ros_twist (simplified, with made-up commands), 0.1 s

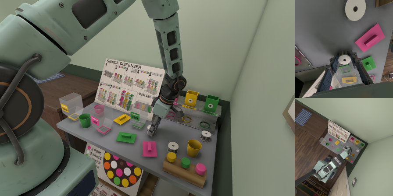R 489 -70 35, 1 25 -97, -100 0 -1, 42. Base. Camera -32 -270 506, 80 37 -48, 45 -89 5

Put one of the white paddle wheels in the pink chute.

twist: {linear: {x: 0.012, y: -0.005, z: 0.188}, angular: {x: -0.44, y: -0.39, z: 0.40}}
gripper: {position: 0.033}
cmd_vel: {linear: {x: 0.000, y: 0.000}, angular: {z: 0.00}}
